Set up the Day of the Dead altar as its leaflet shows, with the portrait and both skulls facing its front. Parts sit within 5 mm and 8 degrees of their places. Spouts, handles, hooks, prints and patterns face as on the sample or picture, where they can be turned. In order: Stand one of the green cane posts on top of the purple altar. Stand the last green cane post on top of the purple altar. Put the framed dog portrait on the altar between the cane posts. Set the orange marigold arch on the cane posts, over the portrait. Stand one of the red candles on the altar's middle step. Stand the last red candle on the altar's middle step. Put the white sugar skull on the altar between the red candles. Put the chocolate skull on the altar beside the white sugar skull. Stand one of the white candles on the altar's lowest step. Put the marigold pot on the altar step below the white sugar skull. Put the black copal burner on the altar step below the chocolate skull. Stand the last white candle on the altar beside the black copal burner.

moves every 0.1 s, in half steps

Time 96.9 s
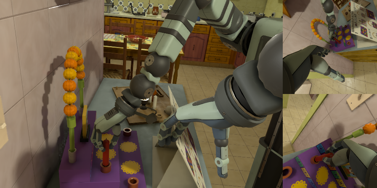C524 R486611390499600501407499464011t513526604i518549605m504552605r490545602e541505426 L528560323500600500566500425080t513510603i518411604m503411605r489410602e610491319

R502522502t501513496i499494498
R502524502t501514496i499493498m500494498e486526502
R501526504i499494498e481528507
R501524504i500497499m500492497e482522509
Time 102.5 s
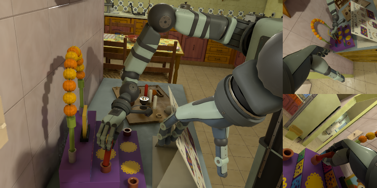C524 R488615398485588455467452418017t512525605i517554606m503554606r490553602e522526452 L528560324500600500566500425080t513510603i518411604m503411605r489410602e610491319

Rt502511496i500495498m500499499
Rt502520493i500488496m500493497r500495500
Rt502517494m500493498
hold
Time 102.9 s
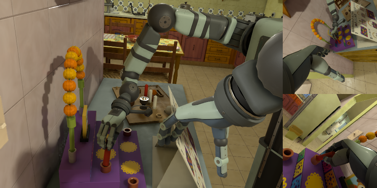C524 R488615398485588455467452418010t513529603i518552605m503553605r490548602e522526452 L528560324500600500566500425080t513510603i518411604m503411605r489410602e610491319

hold
hold
R502496498504500499500
R501494494511500496500
R501492492517500495500
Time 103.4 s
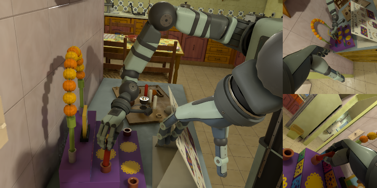C524 R488615397487590458467456417010t513529603i518551605m503553605r490548602e523523450 L528560324500600500566500425080t513510603i518411604m503411605r489410602e610491319

R502492490521500493500
R500492490525500494500
R498492489526500492500
R498492488526500492500
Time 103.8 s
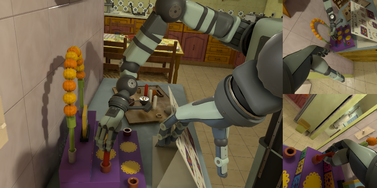C524 R488614395492596475465474410010t513529604i518551605m503553605r490548602e527516442 L528560324500600500566500425080t513510603i518411604m503411605r489410602e610491319

R500490488526500492500
R500492490523500494500
R499494492521500493500
R499496492519500495500
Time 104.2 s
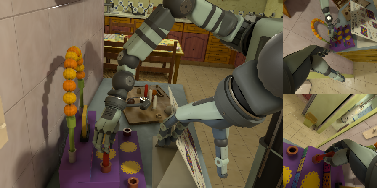C524 R487613393498600493464493407010t513529604i518551605m503553605r490548602e532511435 L528560323500600500566500425080t513510603i518411604m503411605r489410602e611491319

R501494494515500496500
hold
R502496502502500498500
hold
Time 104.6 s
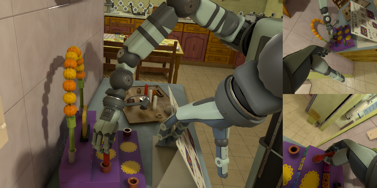C524 R487612392500600500464500407010t513529603i518551605m503553605r490548602e534511433 L528560323500600500566500425080t513510603i518411604m503411605r489410602e611491319

R502500502
R502500502500500502500
R504498503499500504500t501514495m501494498
R504494503497500506500
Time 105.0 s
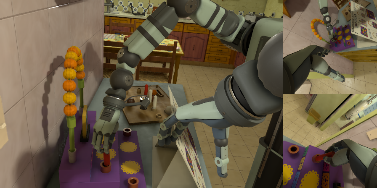C524 R487613392499600500464499407010t513529603i518551605m503553605r490548602e534510432 L528560324500600500566500425080t513510603i518411604m503411605r489410602e610491319

R502496500497500508500
R502500500497500508500
R504502503
R502504502500500502500
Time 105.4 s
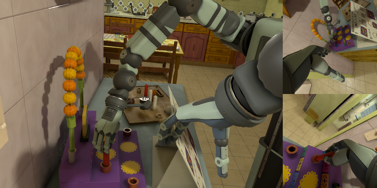C524 R487612391494600498464496407010t513529604i519551605m503553605r490548602e535510432 L528560324500600500566500425080t513510603i518411604m503411605r489410602e610491319

R502506502
R502506502
hold
hold
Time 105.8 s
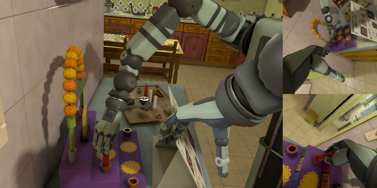C524 R487613391494600498464496407010t513529603i518551605m503553605r490548602e535510432 L528560324500600500566500425080t513510603i518411604m503411605r489410602e610491319

hold
R499504504t502517493i498489496m501492496
R499506504t503523490i498486495m501490496
R501506504t503524489i499485494
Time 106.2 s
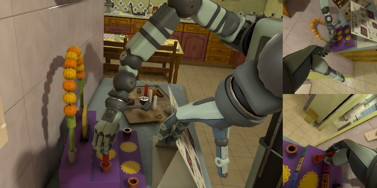C524 R487613391494600498464496407010t513529603i517551605m504553605r490548602e534511432 L528560324500600500566500425080t513510603i518411604m503411605r489410602e610491319

R501506504
Rm500490496
R501506504i498485494
hold
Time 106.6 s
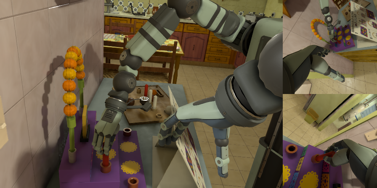C524 R487614391494600498464496407009t513530603i519551605m503553605r490548602e534511432 L528560324500600500566500425080t513510603i518411604m503411605r489410602e610491319

hold
R503508507
R503510507
R503510507
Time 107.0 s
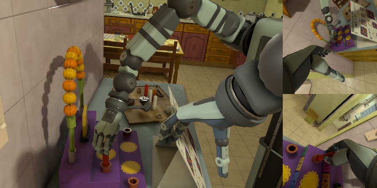C524 R487614392493600498464495407009t513530603i518551605m503553605r490548602e534511432 L528560324500600500566500425080t513510603i518411604m503411605r489410602e610491319

R501512506
hold
hold
hold
R503512507
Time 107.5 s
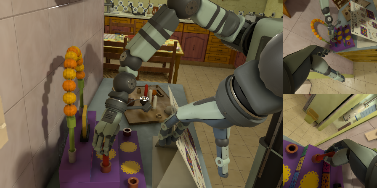C524 R487614392493600497464495407009t513530603i518551605m503553605r490548602e534512432 L528560324500600500566500425080t513510603i518411604m503411605r489410602e610491319

R505516507t503523490m501489495
R505518507
R503518505
hold
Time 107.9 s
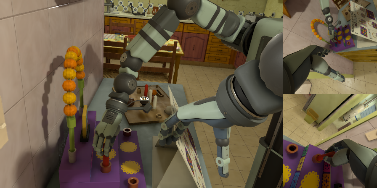C524 R487615391493600497464495407009t513530603i518551605m503553605r490548602e534512432 L529560324500600500566500425080t513510603i518411604m503411605r489410602e610491319

R503516507
hold
hold
R503518507
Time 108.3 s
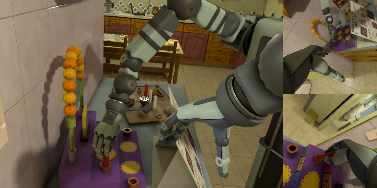C524 R487615391493600497464495407009t513530603i518551605m503553605r490548602e534512432 L528560324500600500566500425080t513510603i518411604m503411605r489410602e610491319

R503522509
R503522509
R503522507
R503520507
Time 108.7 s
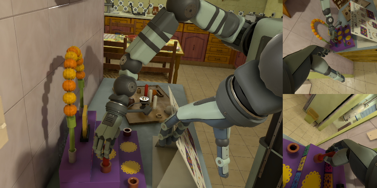C524 R487617392493600497464495407009t513530603i518551605m503553605r490548602e533514432 L528560323500600500566500425080t513510603i518411604m503411605r489410602e610491319

hold
hold
R503520509
R503524509
R503526509
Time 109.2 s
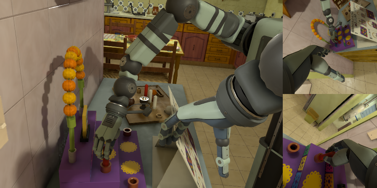C524 R487618392493600497464495407009t513530603i518551605m503553604r490548602e533515432 L529560323500600500566500425080t513510603i518411604m503411605r489410602e610491319

R503526509
Rt503524488i499486494m501492497
hold
hold
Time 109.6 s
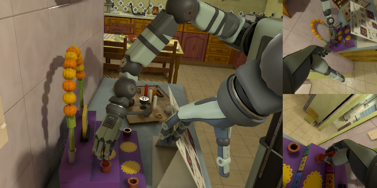C524 R488619392493600497464495407008t513531603i519550604m503554604r490548602e533515432 L529560324500600500566500425080t513510603i518411604m503411605r489410602e610491319

hold
R501516506t502517493i498490496m501493498
R501510504t501506498i499496499m500497499
R502504502t500499500i501500500m500499500
R502500502t500499500i501500500m500500499r500501500
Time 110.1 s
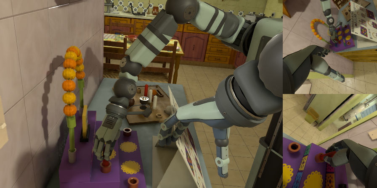C524 R488619392494600498464495407010t513530603i519551604m503555605r490548602e533515432 L528560323500600500566500425080t513510603i518411604m503411605r489410602e610491319

R502498502i500501500m500501500r500502500
R504496503t500500499i499501500
R504482503t500498500i499503500m500503500r500504500
R504462503t500491501i500508500m500507500r500508500
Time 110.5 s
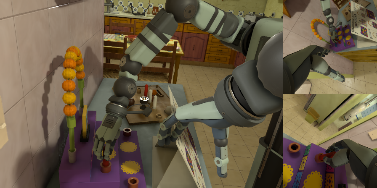C524 R488617392494600498464496407014t513528602i519553605m503557605r490550602e534513432 L528560324500600500566500425080t513510603i518411604m503411605r489410602e610491319

R504442503t500484501i499513500m501511500r500513500
R503430507t500485501i499512500m501511500
R507442530500504500500t500490501i499508501m501506500r500510500
R511462555500510500500m500501501r500507500
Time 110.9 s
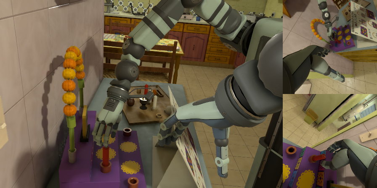C524 R488604394494600498463496407041t513513604i518566605m504568605r490563602e538502434 L528560323500600500566500425080t513510603i518411604m503411605r489410602e611491319

R515480582500514498500m500499500
R520490601500516498500
R520498609500518498500
R522502609500520498500
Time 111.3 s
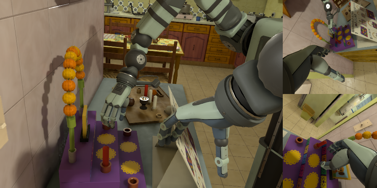C524 R492601414495600499452496412043t513512604i518567606m503567605r490567602e538495442 L528560324500600500566500425080t513510603i518411604m503411605r489410602e610491319

R522504609500520498500
R523504607500520498500e487494551
R521506607500518498500e485498552
R521508607500518500500
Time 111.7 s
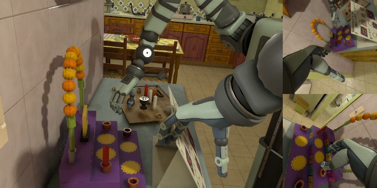C524 R497602438495600500439497421043t513512604i518567606m503567605r490567602e536492454 L528560324500600500566500425080t513510603i518411604m503411605r489410602e610491319

R523510607500518500500
R523510607500520498500
R521510605498520498500
R521510607498520498500
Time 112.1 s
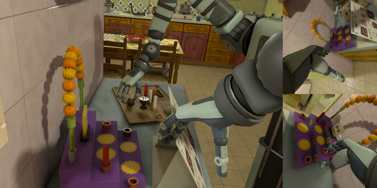C524 R501605462496600500428497431043t513512604i518567606m503567605r490567602e533493471 L528560324500600500566500425080t513510603i518411604m503411605r489410602e610491319

R523512607500518498500
R523512605500518498500
R521512605500520500500
R521512605500520500500
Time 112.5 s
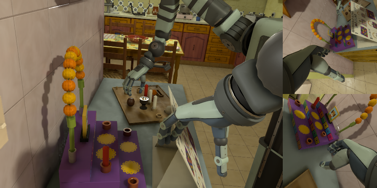C524 R506607486497600500418498443043t513512604i518567606m503567605r490567602e534497488 L528560324500600500566500425080t513510603i518411604m503411605r489410602e610491319

R521514603500518498500
R521514605500518498500
R521514605500520500500
R521516605500520500500
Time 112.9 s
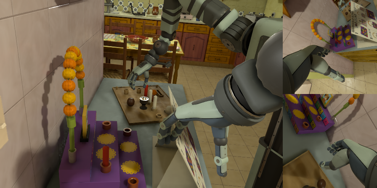C524 R510611509498600500411499455043t513512604i518567606m503567605r490567602e538502502 L528560324500600500566500425080t513510603i518411604m503411605r489410602e610491319

R521516605500520500500
R521516605500520500500
R521518603500520500500
R521520605500520500500
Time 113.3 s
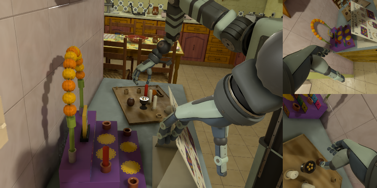C524 R515615533499600500405499469043t513512604i518567606m503567605r490567602e543510515 L528560324500600500566500425080t513510603i518411604m503411605r489410602e610491319

R521520603500518500500
R522522601500518500500
R520524599500518500500
R518526588500516500500
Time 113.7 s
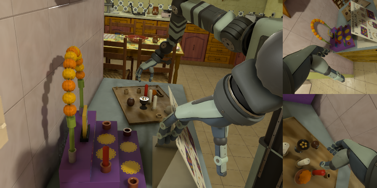C524 R519620555500600500402500482043t513512604i518567606m503567605r490567602e550521526 L528560324500600500566500425080t513510603i518411604m503411605r489410602e610491319

R514524563500512500500
R508520538500508500500
R504510515502504500500
hold
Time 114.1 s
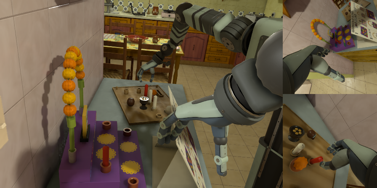C524 R521625565500600499401500489043t513512604i518567606m503567605r490567602e555528531 L528560324500600500566500425080t513510603i518411604m503411605r489410602e610491319

hold
hold
hold
hold
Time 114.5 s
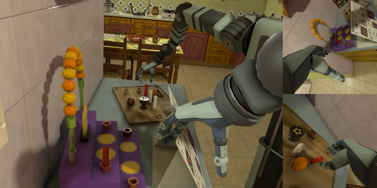C524 R521625565500600500401500489043t513512604i518567606m503567605r490567602e555528531 L528560324500600500566500425080t513510603i518411604m503411605r489410602e610491319

R508512499t500504500i500496500m500497500r500497500
R512526498t500506500i500495500m500495500r500495500
R511536498i500495500
R506540499t500505500i500494500m500496500r500495500
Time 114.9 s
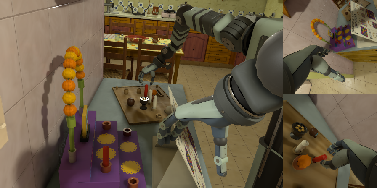C524 R523630565500600500401500489034t513516605i518563606m503563605r490563602e557532532 L528560324500600500566500425080t513510603i518411604m503411605r489410602e610491319

R504534501t500504500i500494500m500496500r500495500
R502522498t500504500i500494500m500496500r500495500
R502510498t500504500i500493500m500496501r500495500
R502502498t500504500i500493500m500496501r500495500
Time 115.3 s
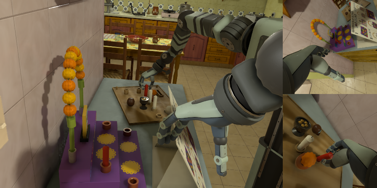C524 R523636565500600500401500488024t513521605i518556606m504559605r490558602e559536534 L528560324500600500566500425080t513510603i518411604m503411605r489410602e610491319

Rt500504500i500493500m500495500r500495500
Rt500504500i500493500m500494500r500495500
Rt500504500m500494500r500495500
Rt499500500i500498499m500494500r500495500
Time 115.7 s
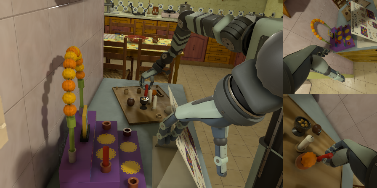C524 R523636565500600500401500488014t513524605i518549606m504553606r490552602e559536534 L528560324500600500566500425080t513510603i518411604m503411605r489410602e610491319

Rm500494500r500495500
Rt501513496i499491497m500497498r500493500
Rt502523492i499486495m500497497
Rt503525491i499486495m500496497
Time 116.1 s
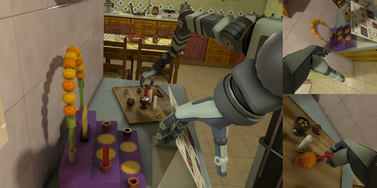C524 R523636565500600500401500488011t512525604i517547606m503550605r490545602e559536534 L528560324500600500566500425080t513510603i518411604m503411605r489410602e610491319

R502498498t503522492m500494497r500498500
R503498496i499485494
Rt503520493m501493497
Rt503519493i499486494
